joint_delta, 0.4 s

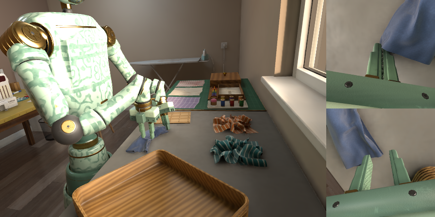R joints 33 17 -53 108 86 -135 27, 366 -64 74, 0 7 -100, 99 -11 -1, 29. L joints 16 32 -41 111 58 -86 -37, 393 131 20, 26 -32 -91, -91 23 -34, 1. Torso joints 370. Base. Camera 670 -792 454, -28 90 -33, 96 27 -8

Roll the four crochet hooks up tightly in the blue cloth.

R488504487493469517421497 L500500500500499500500499 B500500500
